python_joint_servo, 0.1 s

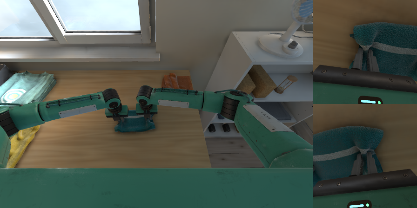R joints 60 11 -90 86 61 -83 75, 513 51 773, 0 0 -100, 5 -100 0, 11. L joints 57 45 -87 106 61 -77 67, 498 206 772, 1 0 -100, 6 -100 0, 11. Torso joints 674. Base. Head 0 54. Camera 126 1 1455, 58 0 -81, 0 -100 0
right.servo_j([1.055, 0.183, -1.573, 1.504, 1.070, -1.448, 1.301])
right.gripper.move(0.011)
left.servo_j([0.990, 0.785, -1.515, 1.850, 1.062, -1.345, 1.169])
left.gripper.move(0.011)
torso.move(0.674)
base.move(0.000, 0.000, 0.000)
head.move(0.000, 0.948)

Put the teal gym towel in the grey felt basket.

right.servo_j([1.051, 0.182, -1.575, 1.499, 1.067, -1.440, 1.298])
right.gripper.move(0.005)
left.servo_j([0.986, 0.781, -1.517, 1.843, 1.059, -1.340, 1.167])
left.gripper.move(0.006)
